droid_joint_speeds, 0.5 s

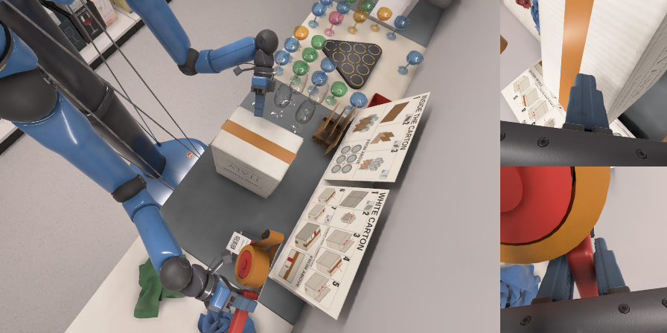R joints 37 15 102 27 -60 70, 619 -514 376, 88 -17 -45, 42 -21 89, 26. L joints 3 14 113 51 -109 16, 511 71 374, 13 -73 -67, 18 68 -71, 0. Torso joints 821. Base. Camera 536 -384 1105, -1 33 -94, 97 24 7

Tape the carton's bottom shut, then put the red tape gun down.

[0.08, 0.07, -0.25, -0.33, -0.21, 0.54, 1.00, 0.00, 0.00, 0.00, 0.00, 0.00, 0.00, 1.00, 0.000, 0.000, 0.000, 0.000]
